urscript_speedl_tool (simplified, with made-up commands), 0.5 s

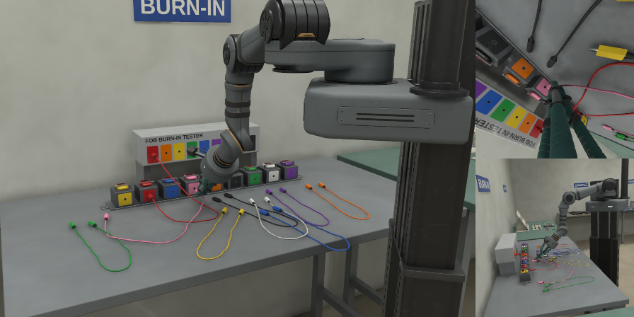R -112 483 1383, -37 69 62, 35 72 -60, 8. Base. Camera 526, 0 26 96, 100 0 0

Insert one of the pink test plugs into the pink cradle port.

speedl(in_tool([0.001, -0.014, 0.012, -0.01, 0.00, -0.02]), a=5)
rq_move(255)
set_base([0.000, 0.000, 0.000])
